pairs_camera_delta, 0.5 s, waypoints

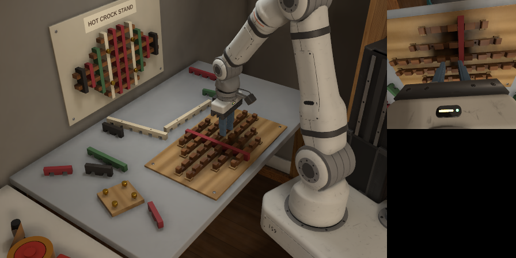R 106 0 1422, 3 82 57, -59 48 -65, 30. Base. Camera 1671, -2 -83 -56

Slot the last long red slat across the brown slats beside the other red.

position x=-1 y=-112 z=+158 rotation rx=+6.3 ry=+2.4 rz=-3.7 | base forward=+0 left=+0 turn_left=+0.0
